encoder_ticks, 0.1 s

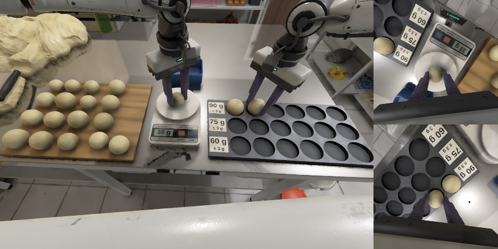R joints 117 48 -125 103 -75 73 -73, 460 -261 37, 0 0 -100, 86 50 0, 49. L joints 110 7 -113 78 -66 75 -85, 487 2 58, 0 0 -100, -50 86 0, 41. Torso joints 282. Base. Head -4 56. Camera 141 -5 419, 56 -4 -83, -7 -100 0
3381,2594,631,3223,1192,2882,1221,49,3299,2122,763,2938,1300,2902,1078,41,282,0,0,2048,2003,2685

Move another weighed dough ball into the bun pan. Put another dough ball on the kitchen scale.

3372,2593,629,3224,1183,2873,1225,47,3299,2123,764,2938,1300,2902,1078,40,282,0,0,2048,2003,2684
